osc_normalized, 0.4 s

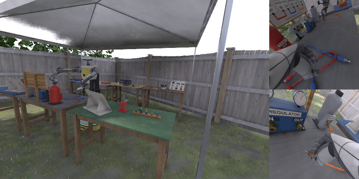R 579 -415 69, -4 18 -98, 64 -75 -16, 9, tips 17 40 134, 26 65 135, 6 65 134, -11 46 61. L 439 169 86, -16 -13 -98, -71 71 2, 24, tips 15 -31 134, 26 -71 136, 7 -71 135, -11 -43 71. Base. Camera 1855 1884 586, -90 -40 -19, -41 91 4

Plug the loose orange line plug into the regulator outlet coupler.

[0.128, 0.019, 0.004, 0.105, 0.100, -0.414, 1.00, 0.000, 0.000, 0.000, 0.000, 0.000, 0.000, 0.000, 0.000, 0.000, 0.000, 0.000, 0.000, 0.000, 0.000, 0.000, 0.000, 0.000, 0.000, 0.54, 0.000, 0.000, 0.000, 0.000, 0.000, 0.000, 0.000, 0.000, 0.000, 0.000, 0.000, 0.000, 0.000, 0.000, 0.000]
